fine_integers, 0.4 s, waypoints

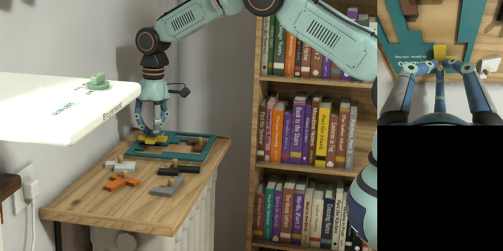R 545 -281 898, 1 2 -100, 67 74 2, 9, tips 0 -13 146, 11 6 146, -10 6 146. Camera 447 1364 1443, 0 -95 -31, -100 0 1
54474,-28105,89817,11213,29281,328,865,0,-1295,14590,1123,557,14590,-1004,558,14579

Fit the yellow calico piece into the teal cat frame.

54479,-28112,88817,11205,29246,281,0,0,-493,14187,114,53,14082,-5,-49,13976
